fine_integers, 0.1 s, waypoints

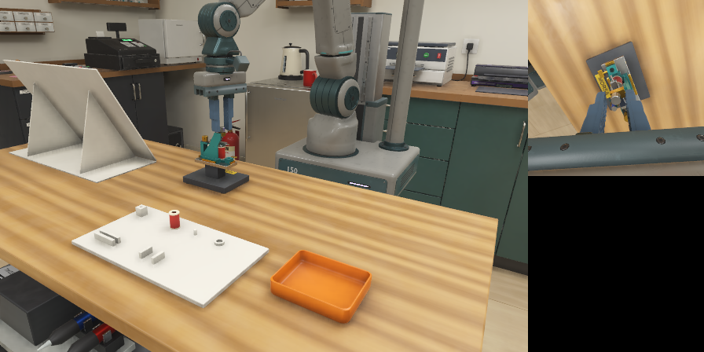R 413 -128 147, 0 0 -100, 96 -29 0, 23. Base. Camera 1090 413 353, -79 -50 -36, -54 84 1
41261,-12822,14698,-25202,-18719,61,2311,0,0,0

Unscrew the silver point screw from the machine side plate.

41263,-12826,14732,-29168,-11572,54,11,25,0,3
